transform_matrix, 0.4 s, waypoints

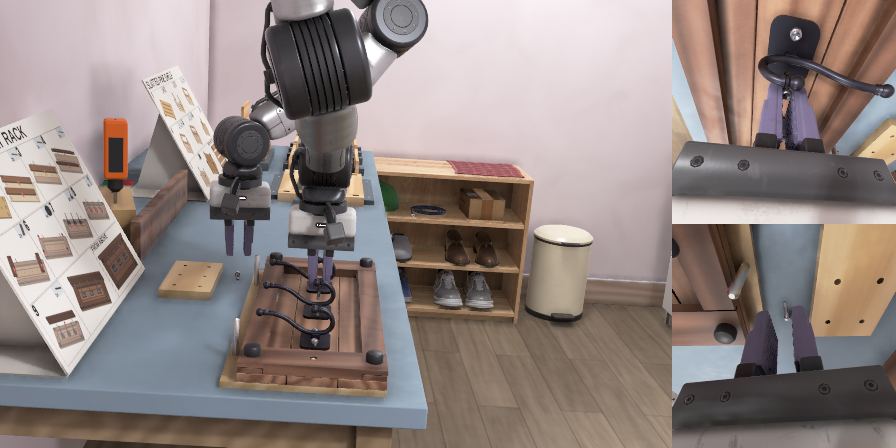R 45 -53 63, -1 0 -100, 99 15 -1, 17. L -91 93 64, -1 1 -100, 100 -1 -1, 8. Base. Camera -96 1296 462, -1 -97 -25, -100 0 6
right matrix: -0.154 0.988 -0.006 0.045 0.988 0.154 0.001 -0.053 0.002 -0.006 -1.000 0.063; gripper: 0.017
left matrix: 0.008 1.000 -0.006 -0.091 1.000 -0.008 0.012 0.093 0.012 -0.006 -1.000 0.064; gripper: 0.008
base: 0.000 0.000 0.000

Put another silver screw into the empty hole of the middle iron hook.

left matrix: 0.008 1.000 -0.008 -0.091 1.000 -0.008 0.014 0.093 0.014 -0.008 -1.000 0.053; gripper: 0.000
